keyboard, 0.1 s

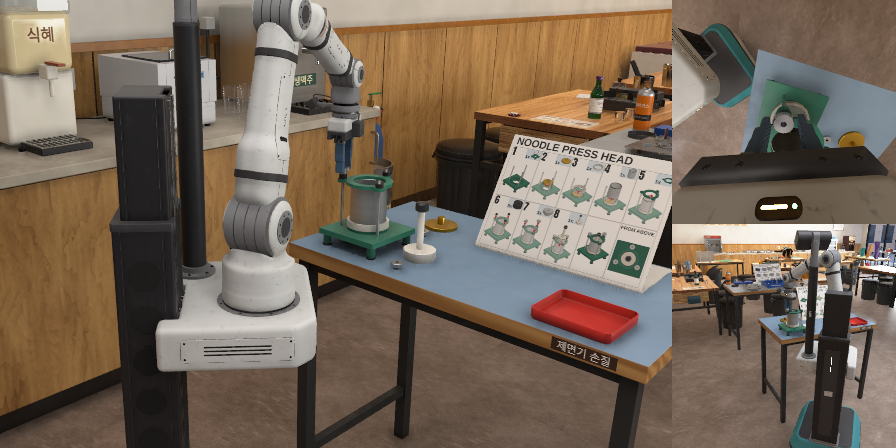R 30 458 1816, 0 100 0, 36 0 93, 38. Base. Camera 656, 1 32 95, 100 -3 0

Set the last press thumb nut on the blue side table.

> e13 x1
